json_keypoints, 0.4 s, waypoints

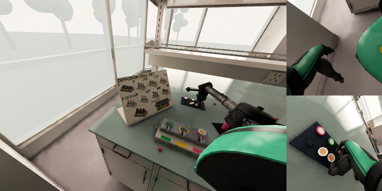R 403 -797 873, -22 -10 -97, 58 -81 -5, 25, tips 17 19 106, 17 75 107, 6 43 74, -10 40 66, -21 39 59. L 131 312 419, -13 16 -98, -99 7 14, 96, tips 15 12 123, 21 -106 124, 4 -106 125, -13 -107 122, -28 -104 102. Base. Head -32 28. Camera 122 -48 1343, 70 -47 -54, -53 -85 5
{"right": {"points": [429.5, -785.5, 989.1, 390.2, -778.7, 873.7, 416.7, -815.5, 871.4], "thumb": [16.8, 18.6, 106.0], "index": [16.5, 74.6, 107.2], "middle": [6.3, 43.4, 74.0], "ring": [-9.9, 40.1, 65.8], "little": [-21.5, 38.8, 59.2]}, "left": {"points": [146.8, 292.9, 536.1, 73.7, 316.1, 427.0, 188.3, 308.5, 410.4], "thumb": [15.1, 12.0, 123.1], "index": [21.1, -105.7, 124.2], "middle": [4.0, -106.2, 125.3], "ring": [-12.5, -106.9, 121.5], "little": [-28.1, -104.4, 102.2]}, "base": [0.0, 0.0, 0.000], "head": [-0.558, 0.490]}

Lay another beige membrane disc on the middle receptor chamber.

{"right": {"points": [429.7, -785.3, 975.4, 390.5, -779.0, 860.0, 416.7, -815.2, 857.8], "thumb": [16.8, 18.5, 106.0], "index": [16.5, 74.7, 108.1], "middle": [6.3, 43.4, 74.1], "ring": [-10.0, 40.0, 65.8], "little": [-21.3, 38.8, 59.2]}, "left": {"points": [146.6, 292.9, 536.5, 73.6, 316.0, 427.4, 188.2, 308.4, 410.8]}, "base": [0.2, 0.1, 0.001], "head": [-0.555, 0.490]}
